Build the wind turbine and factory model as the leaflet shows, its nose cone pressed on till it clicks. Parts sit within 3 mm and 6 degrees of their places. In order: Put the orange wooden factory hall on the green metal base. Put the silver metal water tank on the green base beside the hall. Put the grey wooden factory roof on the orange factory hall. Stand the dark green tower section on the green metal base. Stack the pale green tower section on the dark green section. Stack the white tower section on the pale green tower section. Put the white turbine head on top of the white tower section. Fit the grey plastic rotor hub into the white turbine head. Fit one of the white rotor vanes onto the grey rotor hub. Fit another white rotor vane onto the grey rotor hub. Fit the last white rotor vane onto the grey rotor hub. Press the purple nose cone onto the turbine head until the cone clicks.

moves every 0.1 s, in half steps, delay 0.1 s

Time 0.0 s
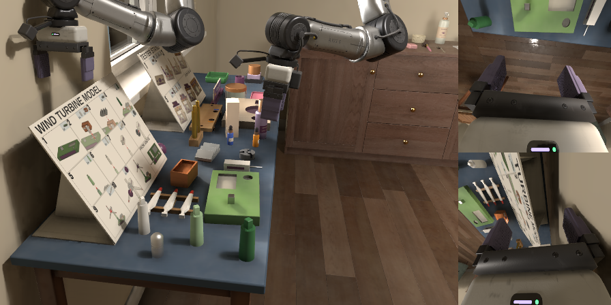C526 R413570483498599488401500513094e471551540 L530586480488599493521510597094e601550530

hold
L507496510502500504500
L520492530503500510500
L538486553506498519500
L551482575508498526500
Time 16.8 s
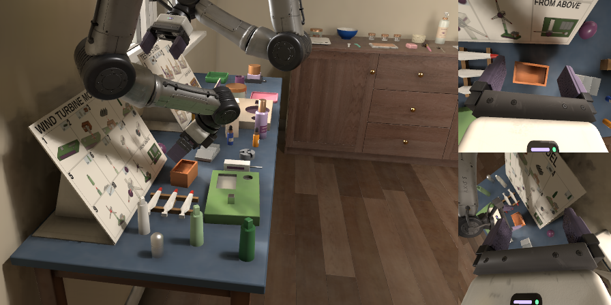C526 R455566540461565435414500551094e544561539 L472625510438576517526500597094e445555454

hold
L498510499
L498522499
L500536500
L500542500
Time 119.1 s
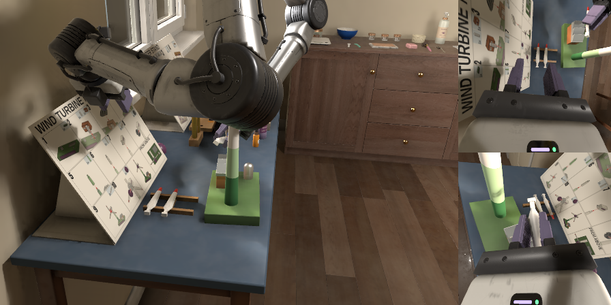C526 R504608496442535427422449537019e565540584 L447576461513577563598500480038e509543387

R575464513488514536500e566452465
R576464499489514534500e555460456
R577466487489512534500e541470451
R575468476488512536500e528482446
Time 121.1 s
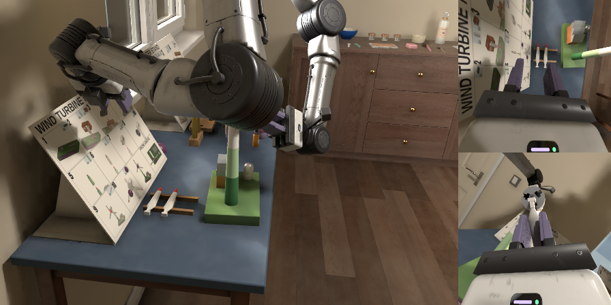C526 R524588479427451452503429570019e565543547 L447576461513577563598500480038e509544387

R490500500
hold
R497500500
hold
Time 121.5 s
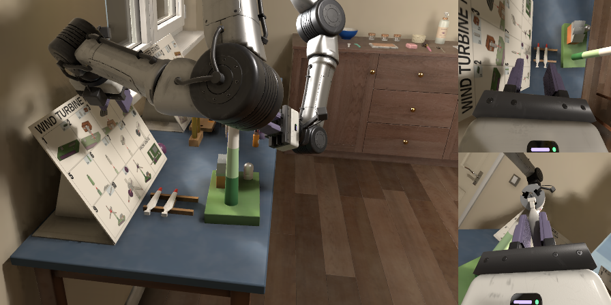C526 R523588479427451452502429570019e565544548 L447576461513577563598500480038e509544387

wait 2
R497500500502502501500
R494500501503502502500
R494500501
R494500501
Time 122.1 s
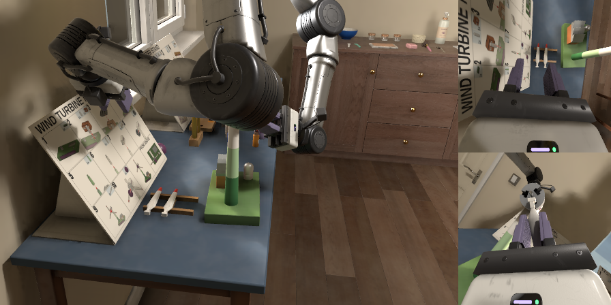C526 R522588479427451452504428569019e565544548 L447576461513577563598500480038e509544387

R494500501
R493498500
R494500501
R496500499
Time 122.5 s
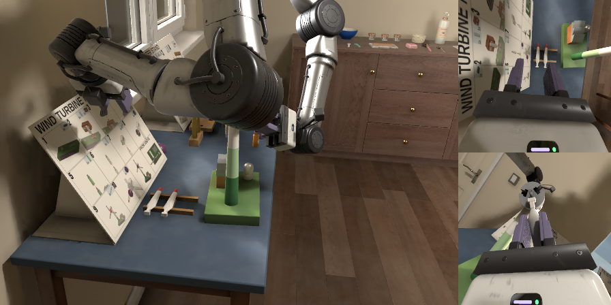C526 R521587479427451452504428569019e564544548 L447576461513577563598500480038e509544387

R494500501
R493500500
R492500501
R490500500
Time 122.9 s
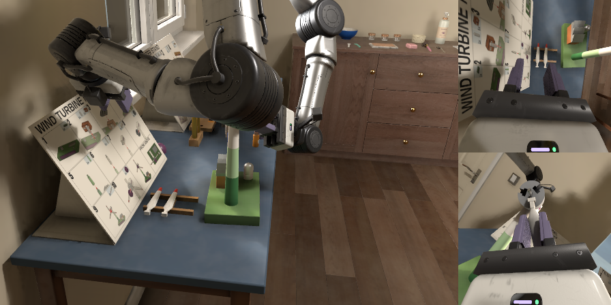C526 R520588479427451452504428569019e564544548 L447576461513577563598500480038e509544387

R490500500
R490500500
hold
R497500500
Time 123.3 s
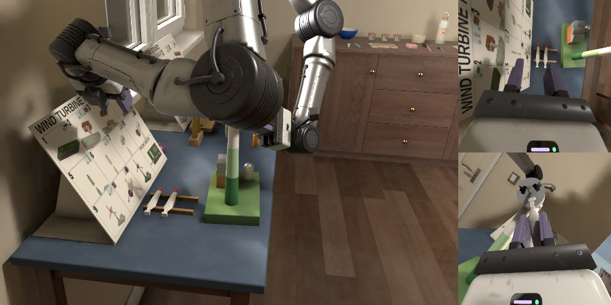C526 R518587479427451452504428569019e564544548 L447576461513577563598500480038e509544387

hold
hold
R500500500500500500516
R502500501
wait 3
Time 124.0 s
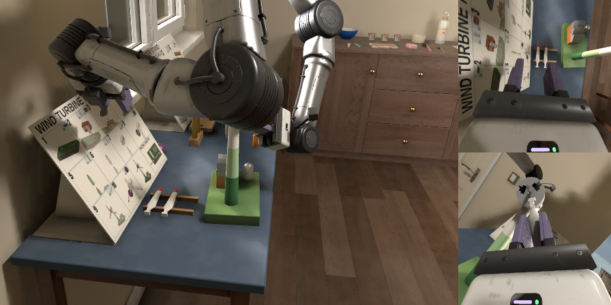C526 R518588479427451452504428569025e564544548 L447576461513577563598500480038e509544387

hold
hold
hold
R522500501e509492492
R542502507501500498500
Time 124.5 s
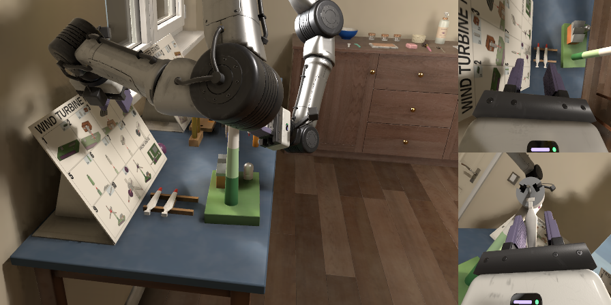C526 R518588479427451452504428569035e564544548 L447576461513577563598500480038e509544387

R550510527504496488500
R539520551507492478497
R527526578509490472500
R521530593511488468500
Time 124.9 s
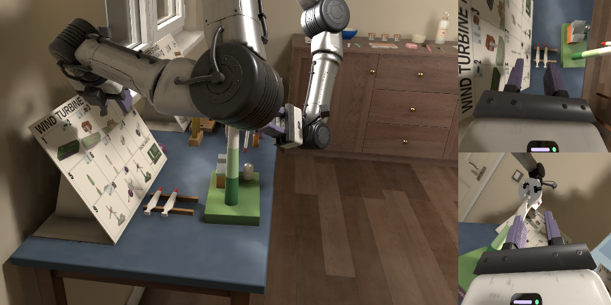C526 R527590487424460448494425566035e571539557 L447576461513577563598500480038e509544387

R515532601511488466500
R512532601511488466500
R500534597511488466500
R482536591511488466500e505472584
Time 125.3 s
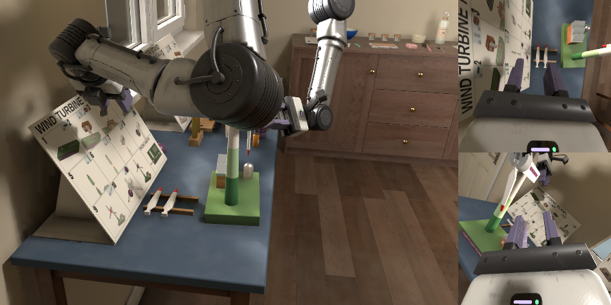C526 R530597507423483439470425559032e576533577 L447576461513577563598500480038e509543387

R452536574511490466500
R430532550511490466500
R410530523511488466500
R404528498511488466500
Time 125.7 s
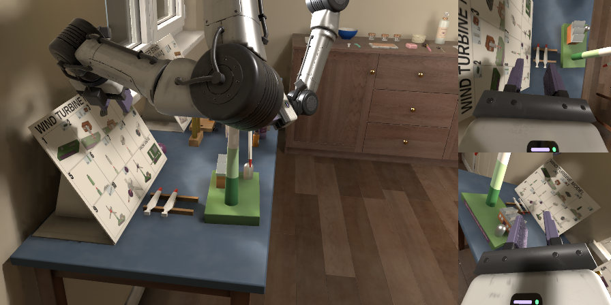C526 R519604521427507432447431550032e572531591 L447576461513577563598500480038e509544387

R405528474511488466500
R412528454511488466500
R421530439512488464500
R431530429512488464500
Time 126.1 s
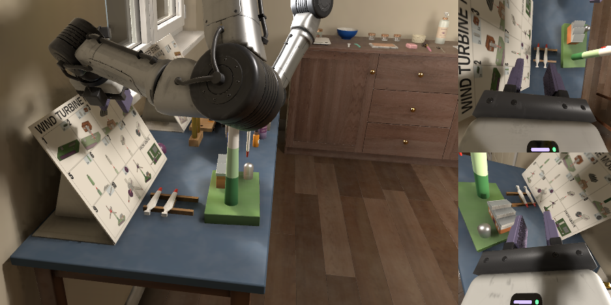C526 R500610514438529428427444540032e560540595 L447576462513577563598500480038e509544387

R440530420512486464500
R445530417511486466500
R447530413511488466500
R449530415512488464500
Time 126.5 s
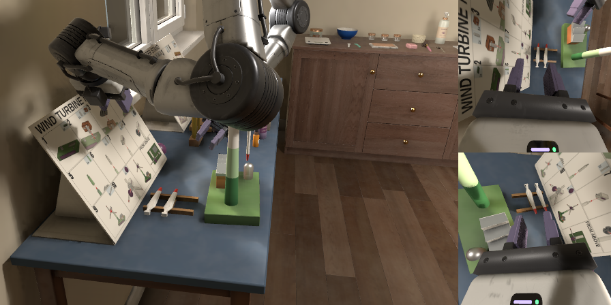C526 R487616498454549426412461529032e542552590 L447576462513577563598500480038e509544387

R449528415512486464500
R448528416511486466500
R449528417511488466500
R455528424510488467500
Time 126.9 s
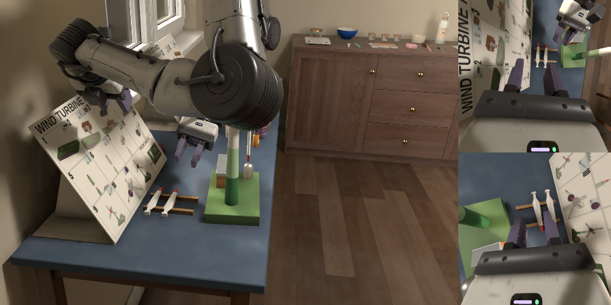C526 R476622480475564427403483518032e518561579 L447576462513577563598500480038e509544387

R466532445508490473500
R481534468507492480500
R495524486
hold
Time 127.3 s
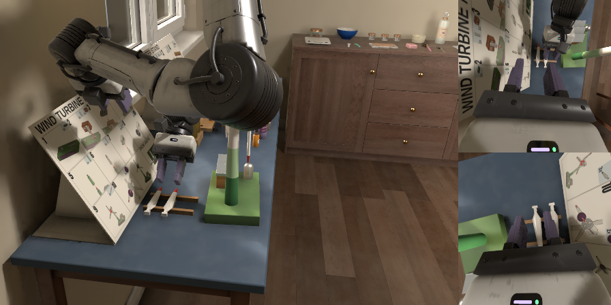C526 R470629470491571430401499512032e504563570 L447576461513577563598500480038e509544387

hold
hold
hold
hold
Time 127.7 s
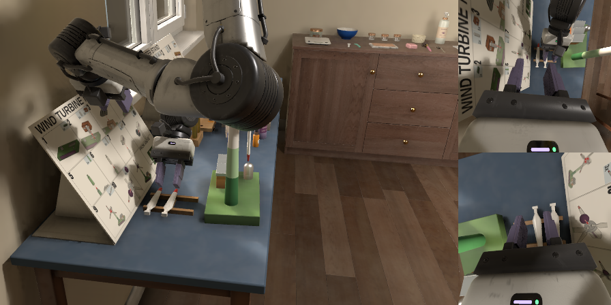C526 R470629469491571430401499512032e504563570 L447576461513577563598500480038e509544387

hold
R500516500
R500532500
R500548500e472498484
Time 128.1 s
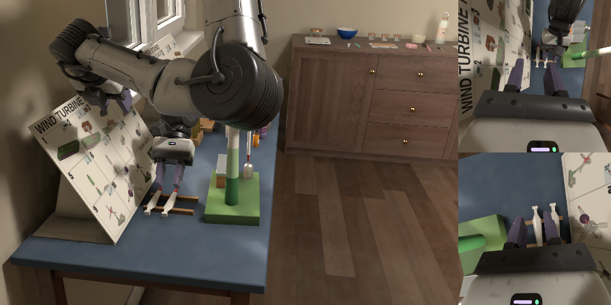C526 R470631469491571430401500512032e503563569 L447576461513577563598500480038e509544387

R500554500e464498481
R499548502501500498500e468498479
R500536500e479500482
R500520500e488500489
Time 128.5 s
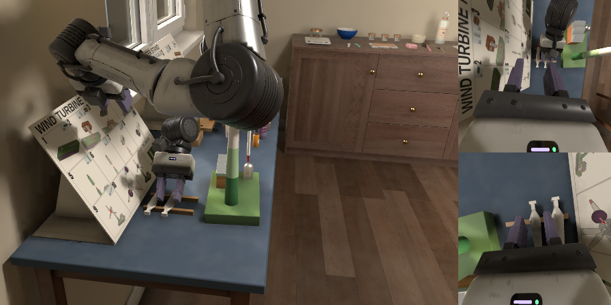C526 R470641469492571430401500512032e497562565 L447576461513577563598500480038e509543387

Re496500495
hold
hold
R499500502500500500478
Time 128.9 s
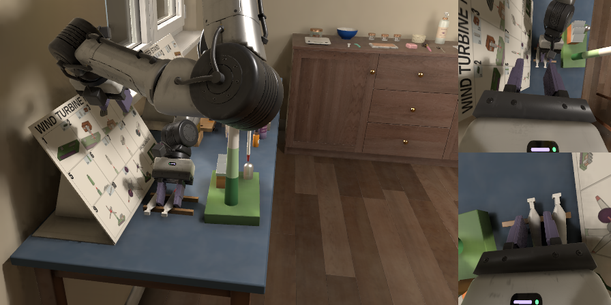C526 R470643469492571430401500512032e497562564 L447576461513577563598500480038e509543387

hold
hold
hold
hold
hold
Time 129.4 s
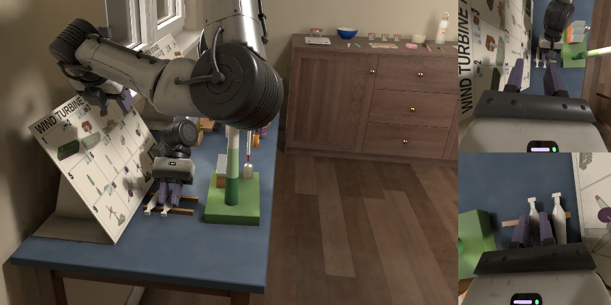C526 R470643469492571430401500512018e496562564 L447576461513577563598500480038e509543387

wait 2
R503478502499498502500
R507456508498496503500
R517444530501492508500
R528446556505490514500
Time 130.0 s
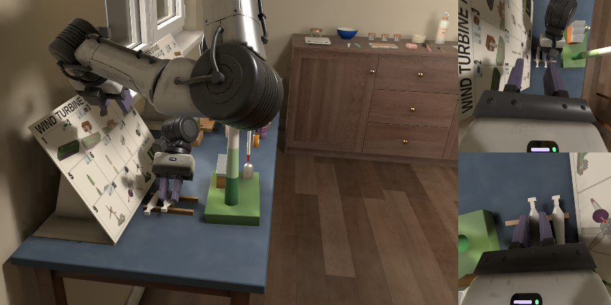C526 R471637471492570429400499510018e501562571 L447576461513577563598500480038e509543387

R540452580511488518500
R546458592516488519500
R547460597518490519500e567472587
R547462600521494518500e568466583
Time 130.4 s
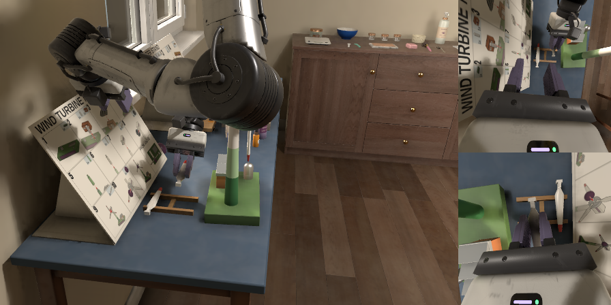C526 R479627487489575435401486501018e515559588 L447576461513577563598500480038e509543387

R547462600525496516500e571462575
R551464598528498516500e574458568
R551464598529498514500
R553466599533500512500
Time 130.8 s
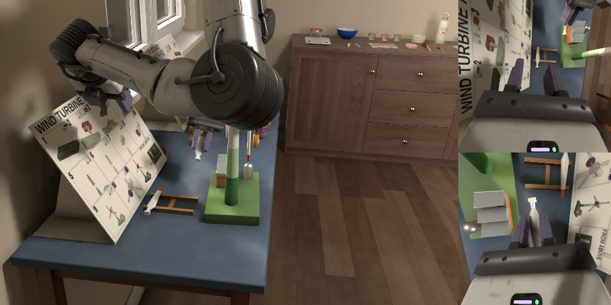C526 R489619508481584449403475494018e530550603 L447576461513577563598500480038e509543387

R559468599536500509500
R569470591536498509500e564446545
R582470571532490507500e554450538
R593468549531482506500e548456526
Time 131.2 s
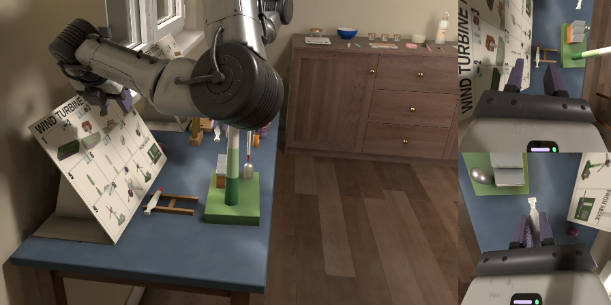C526 R502612527475592470406470486018e543539613 L447576461513577563598500480038e509544387

R593468522524474505500
R586470505518466506500
R573474492511462506500
R564478485507462508500
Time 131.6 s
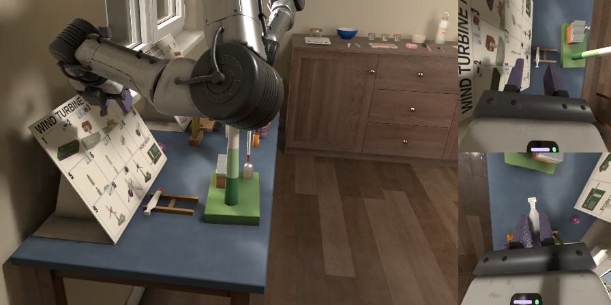C526 R520606531476595480412470463018e550533615 L447576461513577563598500480038e509543387

R553480482503464510500e506492505
R547480477499464512500
R538478476498462513500
R534476471495464514500
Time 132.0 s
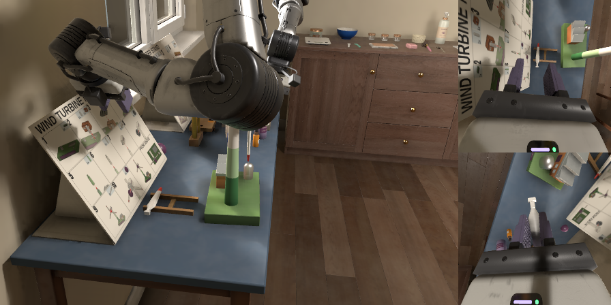C526 R531601527475594475428465441018e552531616 L447576461513577563598500480038e509543387

R526478469489466514500
R518480469486466515500
R514480468484468515500
R510478463482470517500e486506505
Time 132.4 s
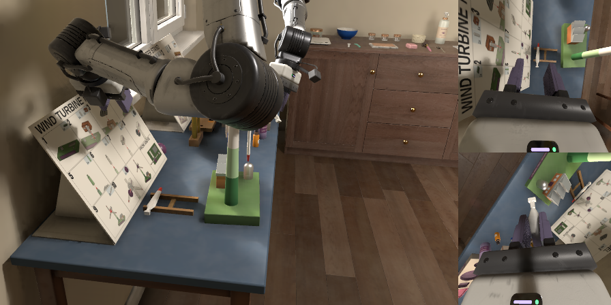C526 R536596521473588462449453428018e551531617 L447576461513577563598500480038e509543387

R508474456482474521500e491510496
R503468445482478527500e501512486
R499462434482486531500e514514471
R491460428480492533500
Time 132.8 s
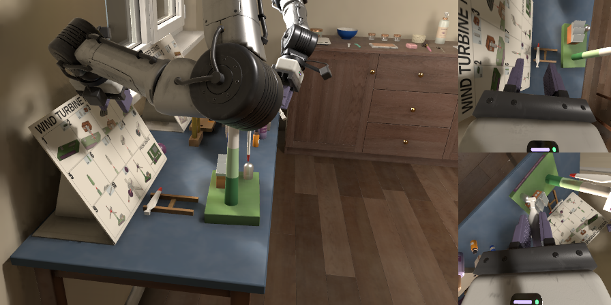C526 R537591511467578446471438427018e551533614 L447576461513577563598500480038e509543387

R488458426480498533500
R486456425480504533500
R488456426480510533500e525522444
R487458428479512532500
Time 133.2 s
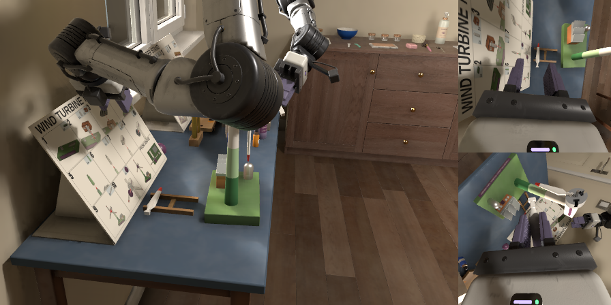C526 R535582495451560437488423437018e557537603 L447576461513577563598500480038e509543387

R482460434481516528500
R479462442485520526500
R474474461490522520500
R473486480495518514500
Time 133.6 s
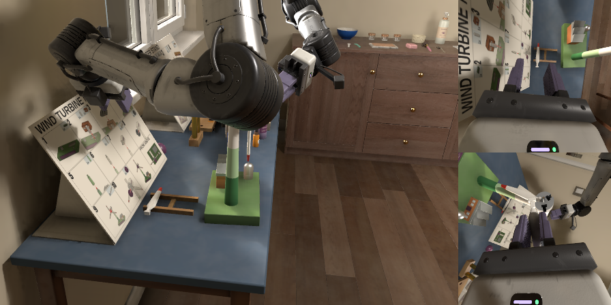C526 R531574482433540438497415448018e560542590 L447576461513577563598500480038e509543387

R475496494498510506500
R478498499
R482500501
R486500502
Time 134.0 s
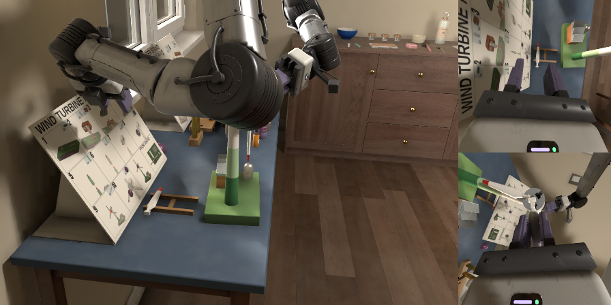C526 R526573481427536442498414449018e559543588 L447576461513577563598500480038e509543387

R489500502
R492500501
R494502501
R497500500
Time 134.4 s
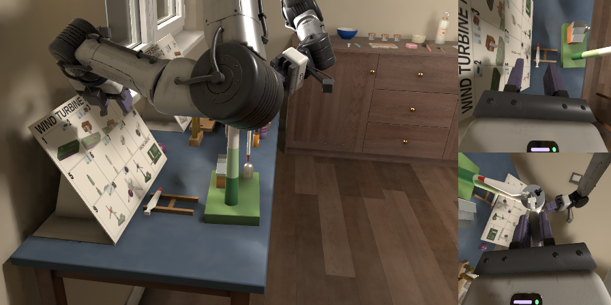C526 R523573481427537442498414449018e558543589 L447576461513577563598500480038e509543387

R497500500
hold
R500500500
hold
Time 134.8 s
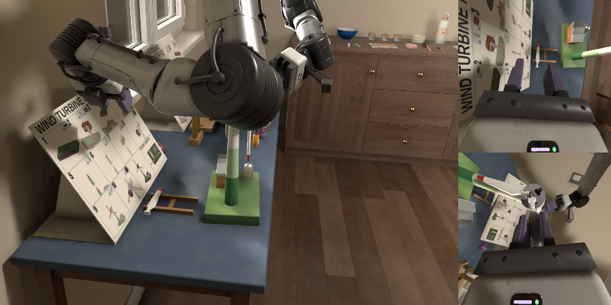C526 R523573481427537442497414449018e558544589 L447576461513577563598500480038e509543387

hold
R498500499502502501500
R496500499503502502500
R494500501
R493500502
R492500501
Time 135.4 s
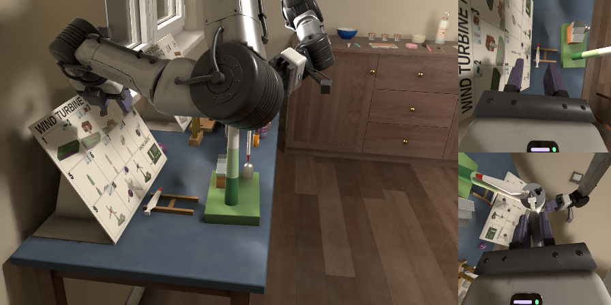C526 R522573481427537443498415448018e558544588 L447576461513577563598500480038e509543387

R493500500
R493500500
R492500501
R490498500
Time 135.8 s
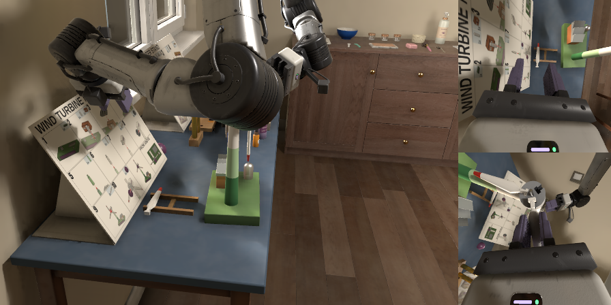C526 R521573481426537443498415448018e558544588 L447576461513577563598500480038e509543387

R490500500
R490500500
R490500500
hold
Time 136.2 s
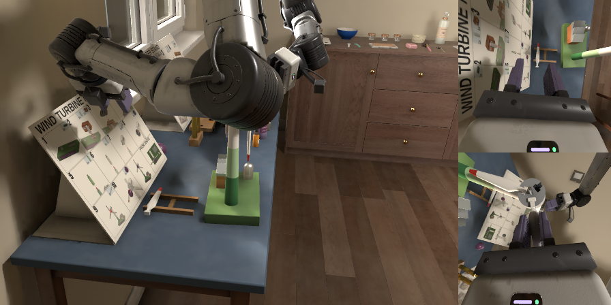C526 R519573481427537443498415448018e557544588 L447576461513577563598500480038e509543387

R497500500
hold
hold
R502500501501500498516
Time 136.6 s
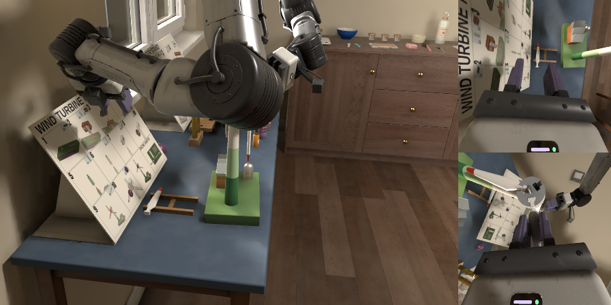C526 R518573481427537443498415448018e557544588 L447576461513577563598500480038e509543387

R503500500
R503500500500500500500
hold
hold
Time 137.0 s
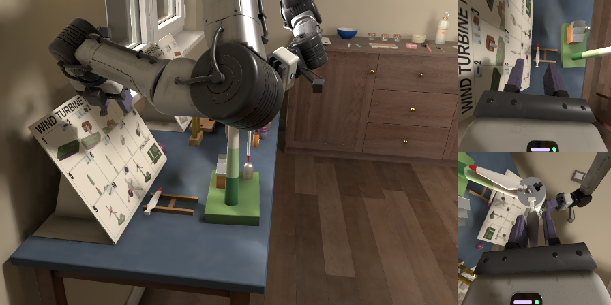C526 R518573481427537443498415448034e557544588 L447576461513577563598500480038e509543387

hold
hold
hold
hold
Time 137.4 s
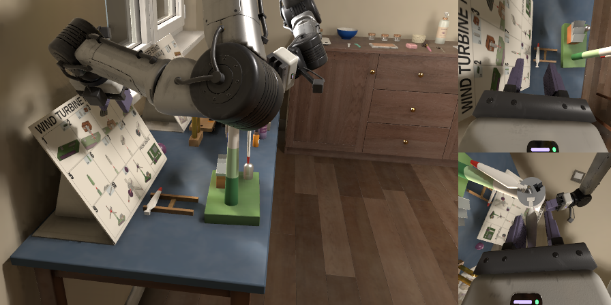C526 R518573481427537443498415448034e557544588 L447576461513577563598500480038e509543387

hold
R516492512
R534482528
R555472546
R560468560498500499500
